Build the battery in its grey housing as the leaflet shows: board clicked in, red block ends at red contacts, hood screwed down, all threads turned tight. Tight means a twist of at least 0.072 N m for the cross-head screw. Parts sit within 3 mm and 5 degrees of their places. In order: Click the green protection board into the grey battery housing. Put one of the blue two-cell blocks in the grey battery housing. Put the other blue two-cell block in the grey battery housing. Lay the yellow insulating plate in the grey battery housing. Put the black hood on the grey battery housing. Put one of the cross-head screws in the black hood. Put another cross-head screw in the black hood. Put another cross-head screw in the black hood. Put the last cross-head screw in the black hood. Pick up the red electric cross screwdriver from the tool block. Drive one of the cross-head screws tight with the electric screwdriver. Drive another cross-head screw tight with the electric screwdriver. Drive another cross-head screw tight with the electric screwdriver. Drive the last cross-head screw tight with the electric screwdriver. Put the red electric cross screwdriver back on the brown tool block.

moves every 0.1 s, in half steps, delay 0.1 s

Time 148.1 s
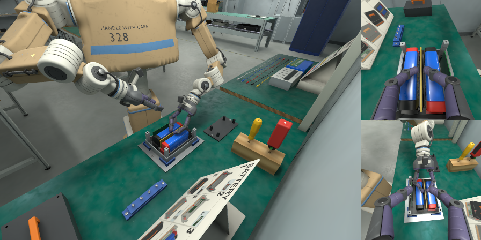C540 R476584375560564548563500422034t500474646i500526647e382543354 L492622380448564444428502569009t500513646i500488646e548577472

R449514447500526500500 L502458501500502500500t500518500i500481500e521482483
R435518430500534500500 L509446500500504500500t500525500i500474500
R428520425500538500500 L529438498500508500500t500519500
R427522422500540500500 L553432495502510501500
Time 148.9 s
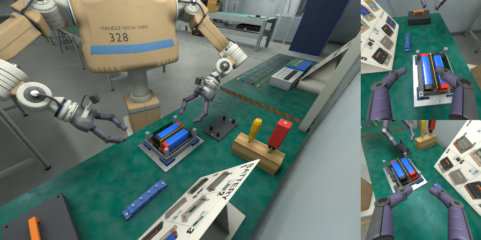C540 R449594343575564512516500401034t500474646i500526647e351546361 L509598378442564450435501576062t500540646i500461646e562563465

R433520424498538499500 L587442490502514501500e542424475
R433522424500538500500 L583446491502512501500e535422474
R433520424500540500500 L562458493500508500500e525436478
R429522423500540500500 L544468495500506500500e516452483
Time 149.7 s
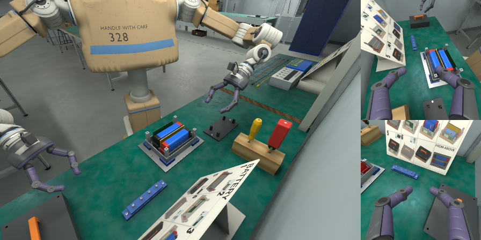C540 R419604308570564469459500409034t500474646i500525647e335545371 L532584376436564457444500583062t500540646i500461646e573542459

R436526426498538499500
R438532431498538499500
R449540442499536502500
R464544458499530502500
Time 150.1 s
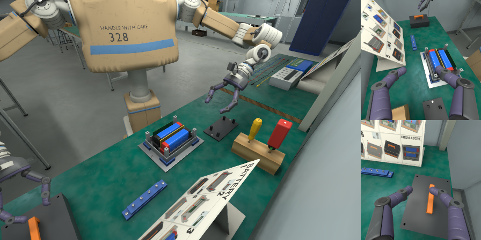C540 R405611291559564451435501424034t500474646i500525647e336548372 L532584375436564457444500583062t500540646i500461646e573542459

R479540478498520499500
R496528494498510499500
R501516503
R503504503499502502500
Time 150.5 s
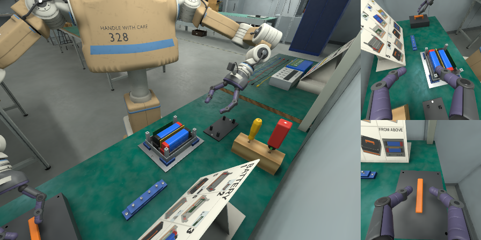C540 R401618286552564444426501432034t500474646i500525647e340553372 L532584375436564457444500583062t500540646i500461646e573542459

hold
hold
hold
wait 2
R503494503 L501498503
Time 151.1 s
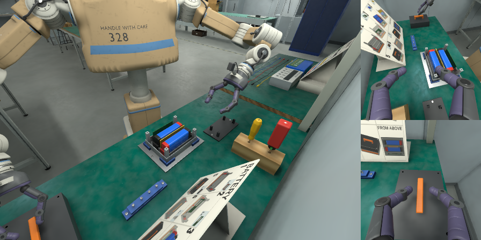C540 R401619286551564443426500433034t500474646i500525647e340553372 L532584375436564457444500583062t500540646i500461646e573542459

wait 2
L498498504
hold
R500498504
R500500504
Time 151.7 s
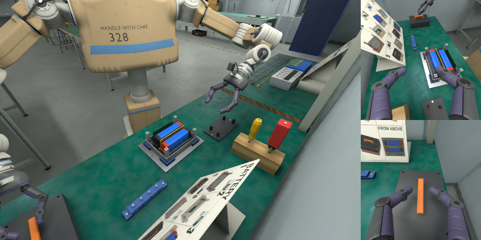C540 R402619286551564443426500433034t500474646i500525647e340553372 L532584376436564457444500583062t500540646i500461646e573542459

R501504503
R501506503
R501506503
R499506502
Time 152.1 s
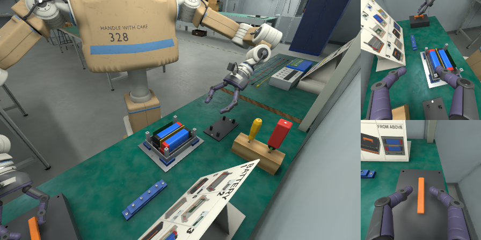C540 R402621286551564443426500433034t500474646i500525647e341554372 L532584376436564457444500583062t500540646i500461646e573542459

R499508502
R501512503
R500516504t500503500i500496500
R498516504t500504500i500495500
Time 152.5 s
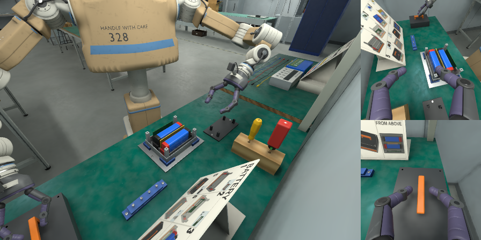C540 R402624286551564443426500433034t500474646i500525647e342555372 L532584376436564457444500583062t500540646i500461646e573542459

R499512502t500504500i500495500
Rt500504500i500495500
R501500503t500504500i500495500
Rt500504500i500495500
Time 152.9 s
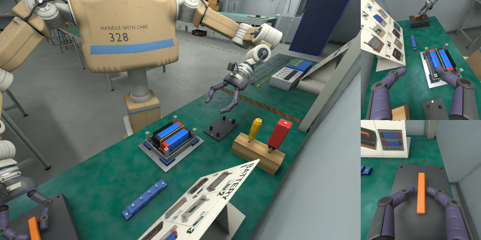C540 R402626286551564443426500433023t500480646i500519647e344557372 L532584376436564457444500583062t500540646i500461646e573542459

Rt500504500i500495500
Rt500504500i500495500
Rt500504501i500499500
Rt500504500
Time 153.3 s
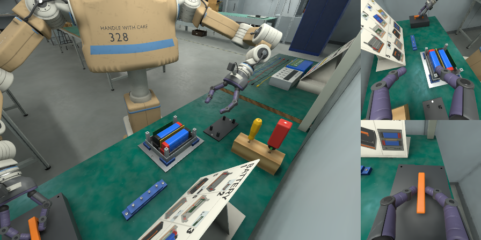C540 R402627286551564443426500433014t500485646i500516647e344557372 L532584376436564457444500583062t500540646i500461646e573542459

Rt500502499i500495498
Rt500512494i500477490
R499496502t500522488i500463479
Rt500527484i500459473
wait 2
R499490502
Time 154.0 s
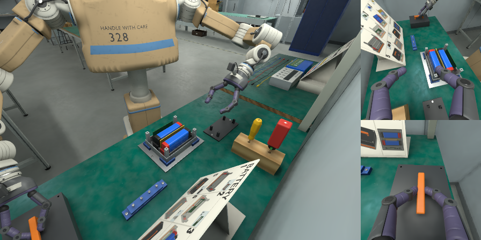C540 R402627286551564443426500433009t500487645i500513646e344557372 L532584376436564457444500583062t500540646i500461646e573542459

R499484502
R501472503e492484494
R500460504500498500500
R501446507500494500500
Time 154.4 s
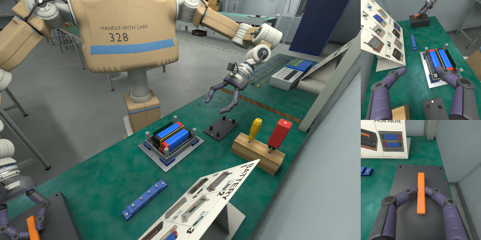C540 R402625286551564443426500433009t500488645i500513646e342555372 L532584376436564457444500583062t500540646i500461646e573542459

R508438512500486500500
R525434528500476500500
R544438548500468500500
R559454565500466500500
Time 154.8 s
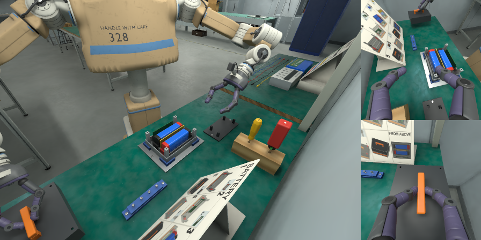C540 R405612289557564449433500426009t500488645i500513646e337549372 L532584376436564457444500583062t500540646i500461646e573542459

R568466574501464498500
R571476577501462498500
R571482577500462500500e513496486
R570484579500462500500
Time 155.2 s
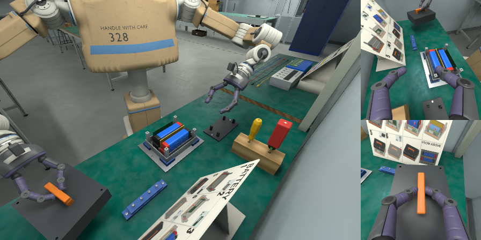C540 R419605304568564465454500411009t500488645i500513646e336546371 L532584376436564457444500583062t500540646i500461646e573542459

R570484579501464498500
R571484577501464498500
R571484577500464500500
R573484578500462500500
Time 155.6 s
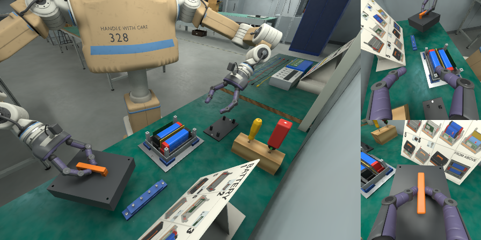C540 R434602322575564485480500402009t500488645i500513646e340547368 L532584376436564457444500583062t500540646i500461646e573542459

R573486578500462500500
R569486576500464500500
R571484577500464500500e560500472
R571484577502464501500
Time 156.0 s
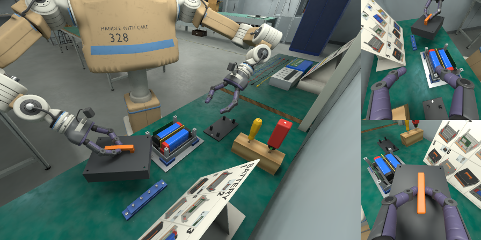C540 R450600339576564506508499400009t500488645i500513646e350549363 L532584376436564457444500583062t500540646i500461646e573542459

R571484577502464501500
R571484577500464500500
R571484577500464500500
R571484577501464498500
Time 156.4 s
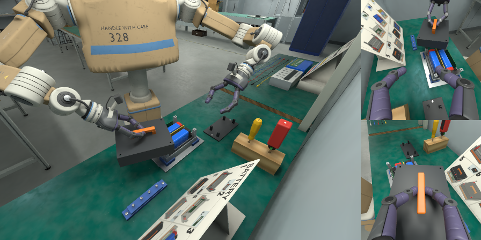C540 R466597356572565526534500406009t500488645i500513646e365549358 L532584376436564457444500583062t500540646i500461646e573542459

R569488576500466500500
R566494573500466500500
R562504567500468500500
R545514551500474500500
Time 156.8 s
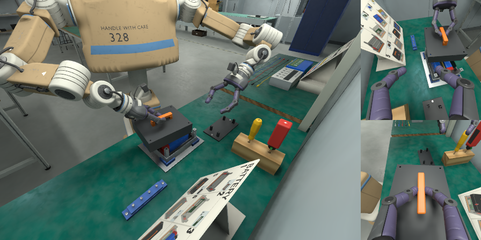C540 R482596373562564545558500419009t500488645i500513646e386548356 L532584376436564457444500583062t500540646i500461646e573542460

R526522531498482499500
R509522515498490499500
R498516504
R496508500
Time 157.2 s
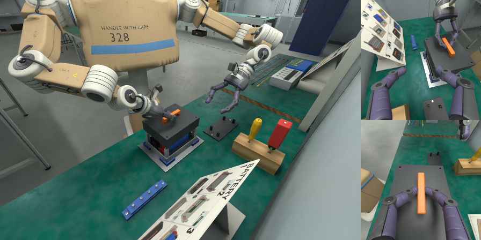C540 R489600380555564553570500428009t500488645i500513646e399547358 L532585376436564457444500583062t500540646i500461646e573542459

hold
hold
hold
hold
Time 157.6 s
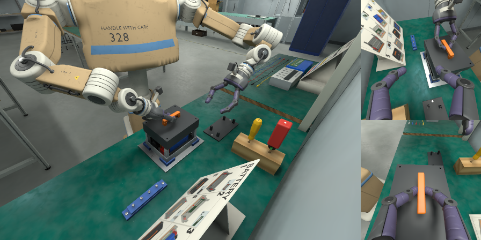C540 R489602380555565553570500428009t500488645i500513646e399547359 L532584376436564457444500583062t500540646i500461646e573542460

hold
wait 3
R495496502
R493496501
hold
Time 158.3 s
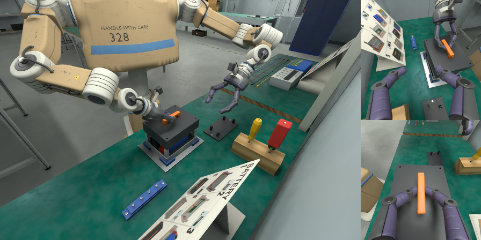C540 R489602380555565553570500428009t500488645i500513646e399548359 L532584376436564457444500583062t500540646i500461646e573542460

hold
R496500505499502497500
R494504504497504497500
R495506502497504497500
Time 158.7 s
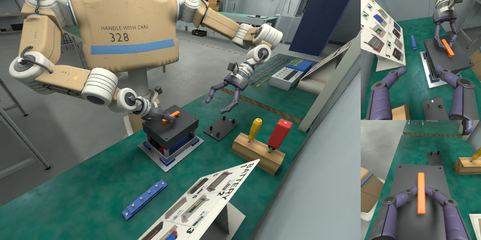C540 R489602380556564553569499428009t500488645i500513646e398548359 L532584376436564457444500583062t500540646i500461646e573542460

R495510502
R495524502
R497534501
R497536501
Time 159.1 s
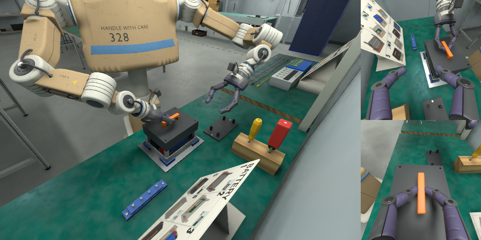C540 R488606380557564551568497427009t500488645i500513646e396551360 L532584376436564457444500583062t500540646i500461646e573542460

R497534503
R497526503
R496516500
hold
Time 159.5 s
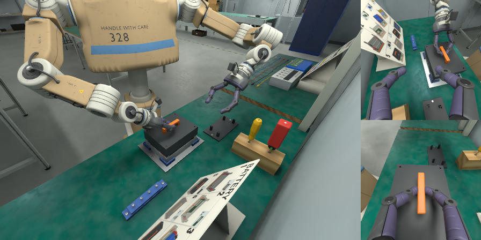C540 R488614381557564551568497427009t500488645i500513646e398554362 L532584376436564457444500583062t500540646i500461646e573542460

R497498503
hold
hold
R497496501
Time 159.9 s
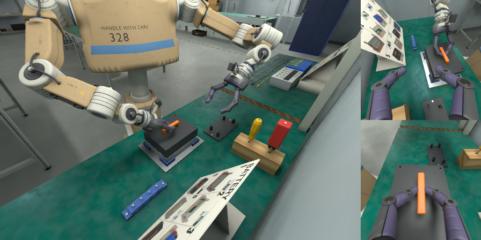C540 R488615380557564551568497427009t500488645i500513646e398554362 L532584376436564457444500583062t500540646i500461646e573542460

Re504490495
hold
hold
R497496501
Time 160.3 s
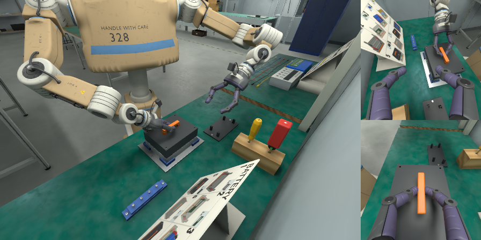C540 R488615380557564551568497427009t500488645i500513646e398553361 L532584376436564457444500583062t500540646i500461646e573542460

R497498501
hold
R497498501500502500500
R497498501
R497500501500500500500
